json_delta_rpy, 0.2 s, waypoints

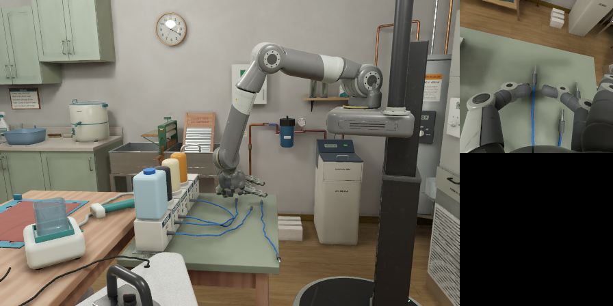R 550 93 770, 13 -64 -76, -92 -37 14, 18, tips 0 -22 158, 30 123 158, 0 19 160, -30 125 157. Camera -16 1428 1276, 40 -89 -21, -92 -40 -2

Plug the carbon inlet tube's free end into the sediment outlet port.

{"arm": {"position": {"x": 4.4, "y": -7.4, "z": -10.3}, "rotation": {"roll": 1.8, "pitch": 0.3, "yaw": -0.5}, "thumb": {"thumb_x": 0.0, "thumb_y": 0.1, "thumb_z": 0.0}, "index": {"index_x": 0.0, "index_y": 1.7, "index_z": -1.2}, "middle": {"middle_x": 0.0, "middle_y": 0.6, "middle_z": 0.3}, "ring": {"ring_x": 0.0, "ring_y": -0.1, "ring_z": 0.1}}}
